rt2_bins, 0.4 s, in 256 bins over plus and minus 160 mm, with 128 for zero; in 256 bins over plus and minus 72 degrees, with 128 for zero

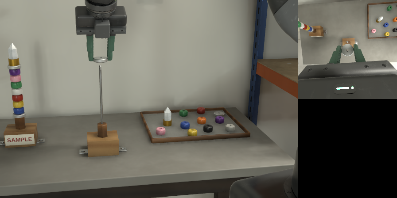R 619 203 266, 42 -8 -91, -19 -98 -1, 34. Camera -311 465 465, 88 -37 -31, -38 -92 0

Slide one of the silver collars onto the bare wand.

0 145 125 117 128 128 128 254
